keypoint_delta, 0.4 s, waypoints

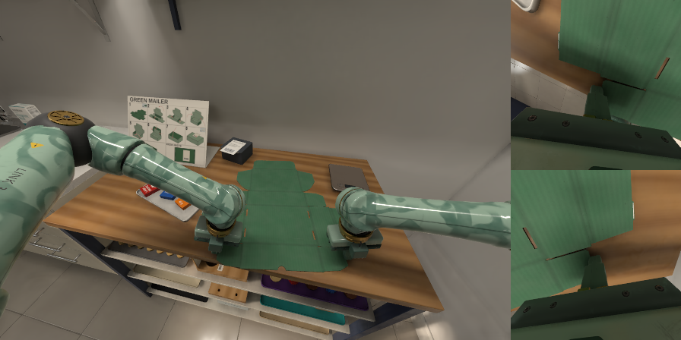R 261 487 223, 21 98 -1, 98 -21 -4, 0. L -114 487 239, -23 97 0, 97 23 -4, 0. Base. Head 11 39. Camera 503, 0 63 78, 100 0 0

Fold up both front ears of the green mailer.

R476467500511499499519494499 L522466499486497501487495501 E499500
